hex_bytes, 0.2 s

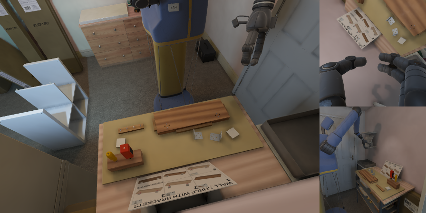R 298 391 442, -14 80 -58, 58 54 61, 28, tips 0 -27 158, 15 24 160, -15 24 160. Camera 914, -6 82 57, 100 7 0

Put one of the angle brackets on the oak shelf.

8AC8569EB6EC8C78EBD918008127F98007F27FC8007F27FC
